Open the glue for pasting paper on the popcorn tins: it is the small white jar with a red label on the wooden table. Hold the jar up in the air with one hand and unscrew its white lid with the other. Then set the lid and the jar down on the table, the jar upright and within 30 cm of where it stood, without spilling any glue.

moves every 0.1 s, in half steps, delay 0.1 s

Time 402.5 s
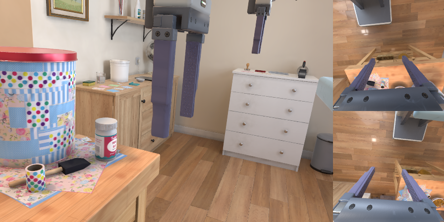C515 R566504443500600500463500407080e605407391 L505525324500600500462500407080e555409306

hold
R493506497496506500500 L496500509500506500500
R482518492487514500500 L490498522500518500500
R468530487479524501500 L485498537502530501500
R461538484472530502500 L481498546502538501500
R456540481470534503500 L481498551501542503500
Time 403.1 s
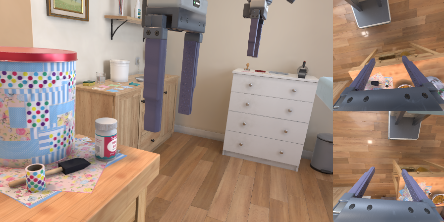C515 R563507442499600492454493411080e602407395 L503524328500600500452500412080e553410307

R454542481468536503500 L477498553501544503500
R453542482470536503500 L479498554501546503500
R453542482470536503500 L477498553502546501500
R453540482470536503500 L477498553502544501500
R451540482468536503500 L477498553502544501500
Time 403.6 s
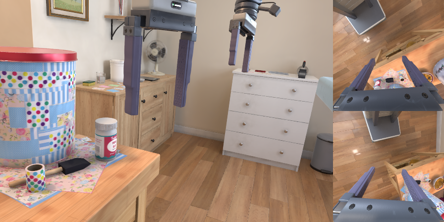C515 R553516438492595470433473431080e593411408 L499524339499600501426500433080e549412312

R450540483468536503500 L477498553501544503500
R450540483470536503500 L477498553501544503500
R450540483470536503500 L477500553501544503500
R450538483470534503500 L477500553501544503500
R450538485468534503500 L477500553501544503500
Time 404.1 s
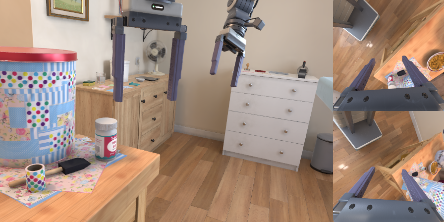C515 R542525434480586452419458459080e585418420 L494524351498600502408499461080e545415318

R450538485470536503500 L477500553501544503500
R450538485470536503500 L477500553501544503500
R450538485470536503500 L480502552499546502500
R449536487468536503500 L477500553500546504500
R449536487468536503500 L477502553500544504500
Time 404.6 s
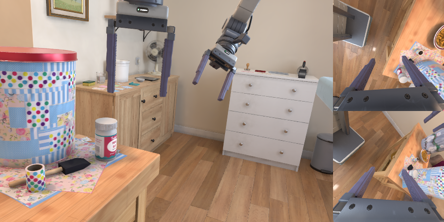C515 R531534430464572441413451493080e579428431 L489524363497600503400497494080e540418324

R449536487470536503500 L477502553501544503500
R448536489470536503500 L477502553499544502500
R448536489470536503500 L477504553499544502500
R448536489470536503500 L477504553500544504500
R448536489470536503500 L478504552500544504500
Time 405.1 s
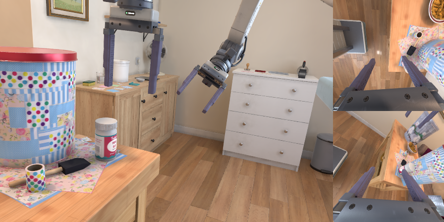C515 R519542428446557438417452528080e573439439 L484524374496600504404495528080e536424331

R447536491468536503500 L478504552500544504500
R447536491468536503500 L477504553501544503500
R446536492468536503500 L477506553501544503500
R447534491471536502500 L479508554498544504500
R448534493471536502500 L480508552498544504500
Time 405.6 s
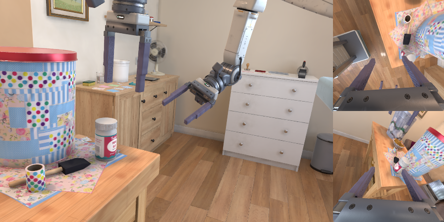C515 R508550425429541443430461560080e566452445 L479525386495600505419493558080e532430337

R448534493470536503500 L477510553498544504500
R448536493470536503500 L476510551500544504500
R448536493470536503500 L478512552500544504500
R448534493470536503500 L480514552500544504500
R448534493468536503500 L478516552500544504500
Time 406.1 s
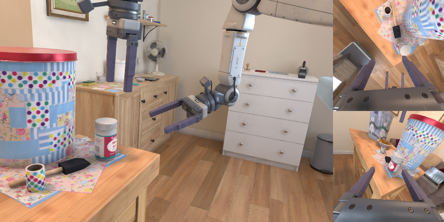C515 R496557424415528456449477583080e558465445 L474528397494600506443492582080e528439345

R449534496468536503500 L478520552498544504500
R453532496471534502500 L480522548498544504500
R458528496475530502500 L481526546498544504500
R462526496482522500500 L483526541500540504500
R465524495488514501500 L485524533500534504500
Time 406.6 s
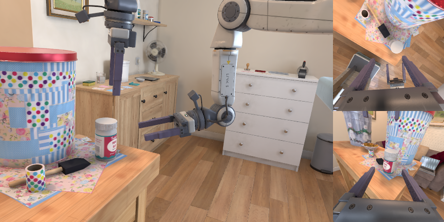C515 R486564423405519473472497596080e548478439 L469532408494600506473492596080e524452352

R471518495 L490518522500524504500
R484510497 L495510511
hold
hold
hold
R467506491 L500500500499516502500
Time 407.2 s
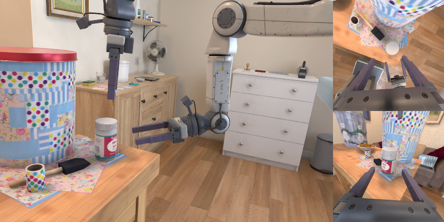C515 R481567422404517477476500597080e544483435 L468535412492599507487492599080e522458355

R431512483 L500500500497534501500
R402518474 L500500500496554503500
R396520473 L500500500496566505500
R409516477 L500498500495572506500
R425512480 L500498500495572506500
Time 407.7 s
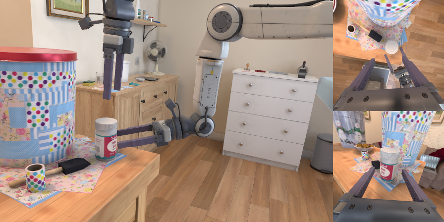C515 R467570419404517476476500597080e539486427 L468536412493599507513494599080e522459355

R446508488 L500500500496566505500
R462506491 L500500500496556505500
R478504494 L501500498496536503500
R490502498
L500500500500504500500
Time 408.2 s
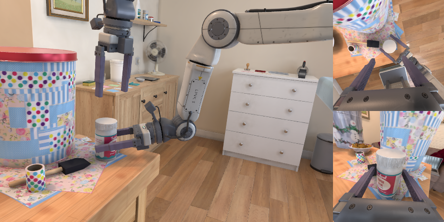C515 R455572416404517477476500597080e536491421 L468535412492599507556498583080e522458355

R500500500500500500460 L500500500
R500500500500500500460
R500500500500500500460
R500500500500500500490
R500498500500500500490
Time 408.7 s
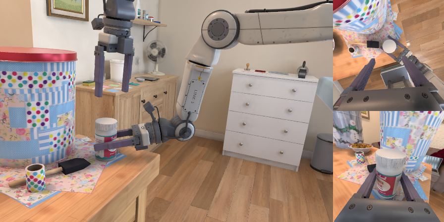C515 R455572415404517477476500597058e535491421 L468535412493599508558498582080e522458355

R501488498500494500490
R502476496502486501500
R501466494504476502500
R502460492505466503500
R505460489505460503500
R508458488507456503500
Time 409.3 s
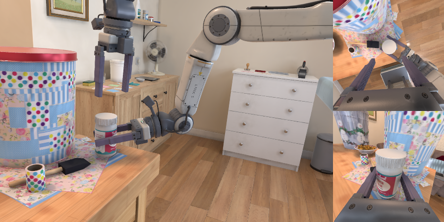C515 R455567414408517466465498594058e537488424 L468535412493599508558498582080e522458355

R510460487507456503500
R514462484507456503500
R520468481505456503500
R524472476505458503500
R526480477505462503500
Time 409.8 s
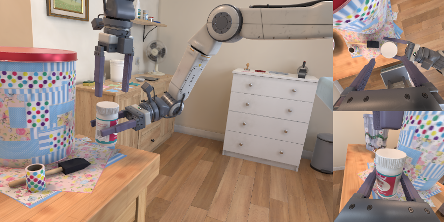C515 R457559411423518438436493577058e540486429 L468535412493599508558498582080e522458355

R524486478505470503500
R516494485504480502500
hold
R503498499
hold
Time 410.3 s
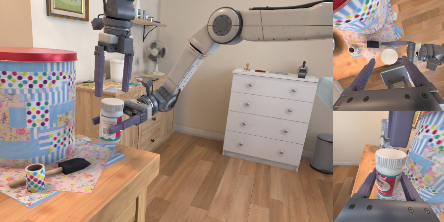C515 R462557407437519424422489562058e541488430 L468535412493599508558498582080e522458355

hold
hold
L501516503
L501530503
L501540503
L501536503502500501500
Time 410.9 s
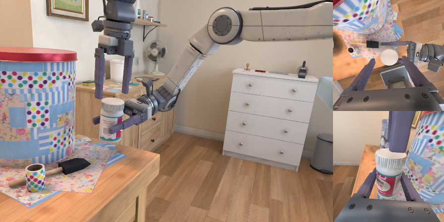C515 R462556408437519424422489562058e541488430 L468538412493599507558498582080e522459355

L501528503
L498522504
hold
hold
L500500500
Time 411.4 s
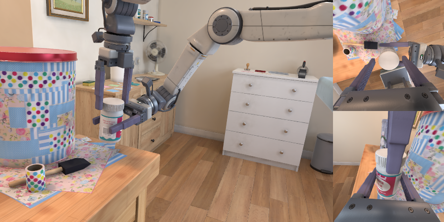C515 R462556408437519424422489562058e541488430 L468544412492599508558498582080e521462356

L500500500500500500460
L500500500500500500460
L500498500500500500460
L501498498500500500490
L501498498500498500490
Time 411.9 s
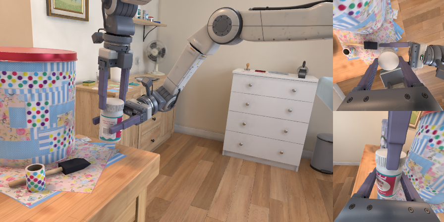C515 R462556407437519424422489562058e541488430 L468544413493599508558498582058e521462356

R500498500500502500500 L500500500501482498490
R499498502500504500500 L500500500502464496500
R496500503499510502500 L500500500504436495500
R496500503499518502500 L500500500507410494500
R494498504499520502500 L500498500509386491500
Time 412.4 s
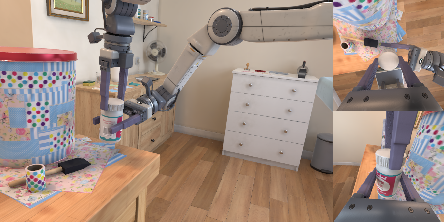C515 R462556407438519424422490561058e541488430 L468544412493599508540496592058e521462356

R496498505497522501500 L500498500510374489500
R496498503497518501500 L500498500510368489500
R496498503497516501500 L500498500510368489500
R496498503499514502500 L500498500511366490500
R498498504499516502500 L500498500511366490500
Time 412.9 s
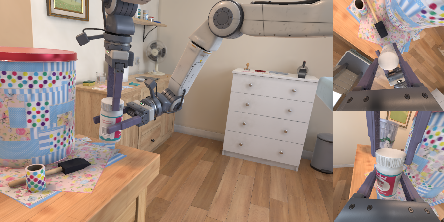C515 R461556408427517434432489572058e540484429 L468544413493599508449490585058e521462356

R498498504497514501500 L501498498511366490500
R498498504498514499500 L500498500510366489500
R498498504498514499500 L500498500510366489500
R498500504498514499500 L500498500510366489500
R496498503497514501500 L501498498511366490500
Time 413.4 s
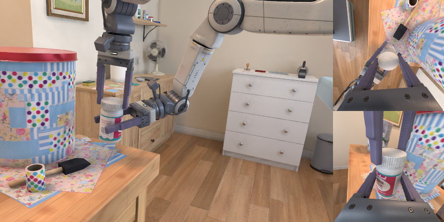C515 R460556409420516442440489579058e540481428 L468544413493599508400493502058e521462356

R496500503497516501500 L501498498511366490500
R498498504498516499500 L501498498510366489500
R498498504498516499500 L500496500510366489500
R497498505498514499500 L500496500510366489500
R498500504498514499500 L500496500509366491500
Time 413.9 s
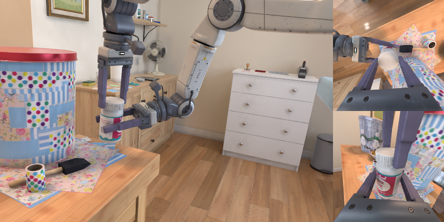C515 R460556409414515451449489586058e539479427 L468543412493599508445503417058e521462356

R498500504498516499500 L500496500509368491500
R498500504498516499500 L501496498510368489500
R498500504498516499500 L501496498511366490500
R498500504500514500500 L501496498511366490500
R497500505497514501500 L500496500509366491500
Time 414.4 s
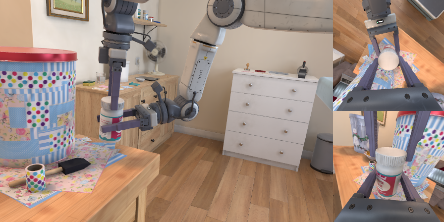C515 R460556410409514461459490591058e538478424 L468543412493599508541510409058e521462356

R497500505497514501500 L500494500510366489500
R497500505498516499500 L500494500510366489500
R498500504498516499500 L501494498510366489500
R498500504498516499500 L501494498510366489500
R498502504497514501500 L500494500510370489500
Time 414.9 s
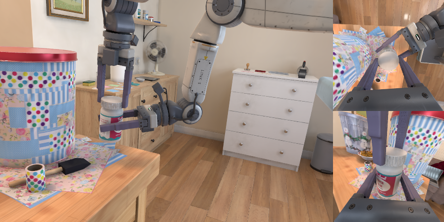C515 R459556411405513471470491595058e537477422 L468543412493599508599508486058e521462356

R498500504499512502500 L500494500509386491500
R498502504500510500500 L501494498507408494500
R501502503 L501494498504444495500
hold
L502500501500492500500
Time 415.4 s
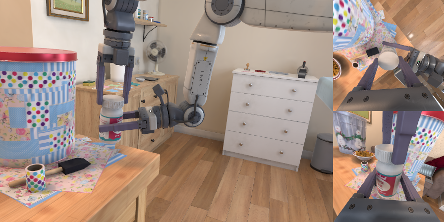C515 R459556412403513478477491597058e535477419 L468542412493599508584502554058e522461355

L500500500500498500500
hold
L500498500
R498504499 L501490498
R497508501 L503480493
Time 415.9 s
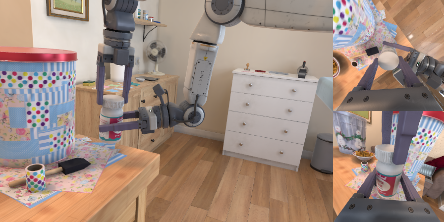C515 R459556412403512478477491597058e535476419 L468542412493599508583502555058e522461355

R493510506498500499500 L507476466500504500500
R489508510496500498500 L511484434499508502500
R484512515495500496500 L515510406498510499500
R484518515495500496500 L518542396496512498500
R485528513494500495500 L515574401494512495500
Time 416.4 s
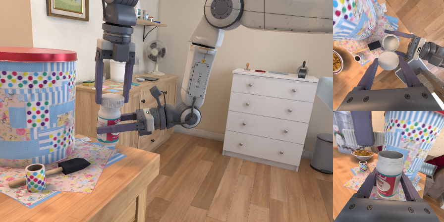C515 R457558413403513478477493597058e535479419 L470540401493599508586502551058e523450350

R489534510494500495500 L510596417492512494500
R492536507494500495500 L503612437490508493500
R496536505494500495500 L501622456492504494500
R499530502495500496500 L497620474492500494500
R500526500497500496500 L495610487494500495500
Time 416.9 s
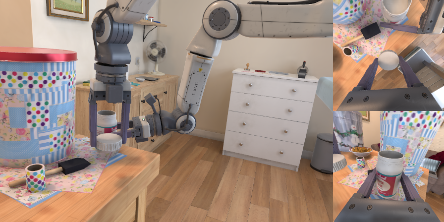C515 R455566415404516477477499597058e535485421 L471562386498600502589501546058e518452346

R500522500 L495590497495500496500
R500518500498500499500 L496572500
R500514500 L495552502
R501512498 L496540503
R500510500 L496530503
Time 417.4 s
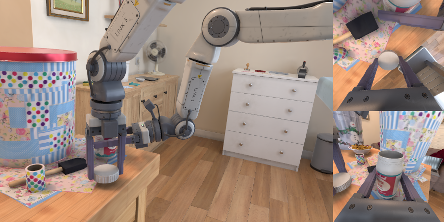C515 R455571415404517477477500597058e535489421 L470580385500600500589500546058e513467349

R500508500 L499522502
L499512502
hold
hold
hold
L500500500
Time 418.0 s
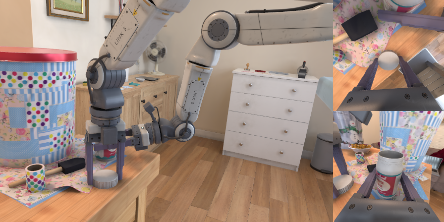C515 R455572415404517477477500597058e535491421 L470583385500600500589500546058e513471350

hold
hold
hold
R500502500500500500522 L500500500500500500522
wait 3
R511496501 L501492498
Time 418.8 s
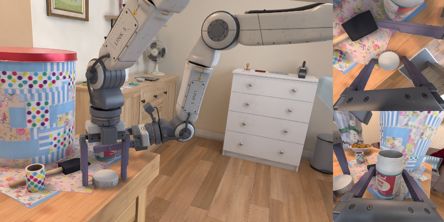C515 R455572415404517477477500597080e535491421 L470583385500600500589500546080e513471350

R536492508 L504472495
R566484515 L511448490
R589476522 L522426482
R599470524 L535418472
R604464524 L546418462
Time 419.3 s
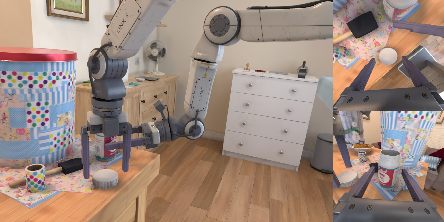C515 R464570418404517477477500597080e538487425 L471576384500600500589500546080e514464349

R599460524 L553428457
R587458521500498500500 L554442455
R568464516 L546458462
R540478508 L529476476
hold
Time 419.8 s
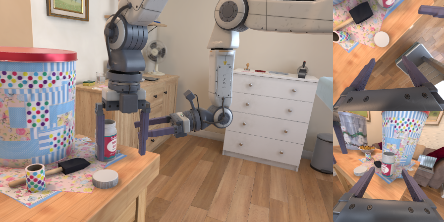C515 R484562423404517477477500597080e546478437 L482561375500600500589500546080e521444343

hold
hold
hold
hold
hold
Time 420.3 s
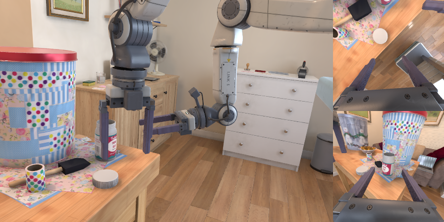C515 R486561423404517476476500597080e548477438 L483560374500600500589500546080e522442342

hold
hold
hold
hold
hold
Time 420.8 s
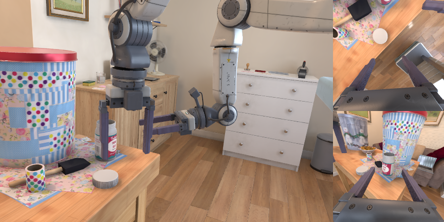C515 R486561423404517476476500597080e547477438 L483560374500600500589500546080e522442342

done
